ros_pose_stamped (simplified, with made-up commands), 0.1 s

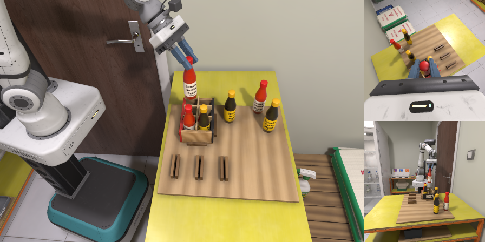R 563 187 1149, 64 -13 -76, -19 -98 1, 24. Base. Camera 780 -364 1600, -28 58 -77, 93 35 -7
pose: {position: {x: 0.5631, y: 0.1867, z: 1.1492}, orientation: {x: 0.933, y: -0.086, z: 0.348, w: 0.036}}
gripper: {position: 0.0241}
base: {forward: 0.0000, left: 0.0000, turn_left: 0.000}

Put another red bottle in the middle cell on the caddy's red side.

pose: {position: {x: 0.5596, y: 0.1884, z: 1.1073}, orientation: {x: 0.934, y: -0.086, z: 0.346, w: 0.037}}
gripper: {position: 0.0005}
base: {forward: -0.0001, left: 0.0000, turn_left: 0.000}
